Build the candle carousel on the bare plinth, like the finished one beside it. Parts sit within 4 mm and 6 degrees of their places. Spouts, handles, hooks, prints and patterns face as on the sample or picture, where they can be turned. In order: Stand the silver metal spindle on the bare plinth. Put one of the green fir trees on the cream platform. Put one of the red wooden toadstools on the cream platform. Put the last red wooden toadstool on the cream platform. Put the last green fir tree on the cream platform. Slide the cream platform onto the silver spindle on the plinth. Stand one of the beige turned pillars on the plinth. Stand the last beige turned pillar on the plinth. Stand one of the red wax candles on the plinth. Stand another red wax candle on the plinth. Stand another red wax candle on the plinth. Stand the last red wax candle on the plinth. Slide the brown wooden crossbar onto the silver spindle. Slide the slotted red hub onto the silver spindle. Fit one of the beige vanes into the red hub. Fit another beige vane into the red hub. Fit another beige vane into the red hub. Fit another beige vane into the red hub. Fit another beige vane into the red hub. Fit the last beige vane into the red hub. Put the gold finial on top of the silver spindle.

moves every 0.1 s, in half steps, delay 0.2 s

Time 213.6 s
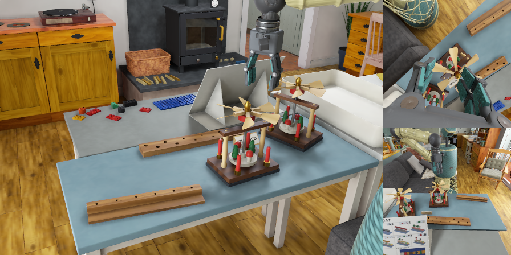C527 R548590503500600500415500553060e666522484

hold
hold
hold
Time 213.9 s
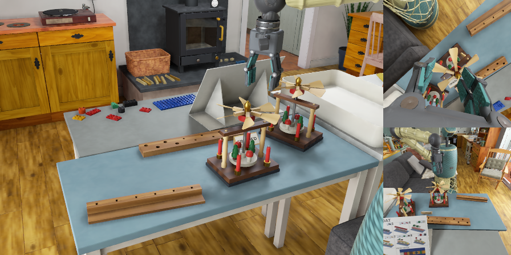C527 R548590503500600500415500553060e666522484

done
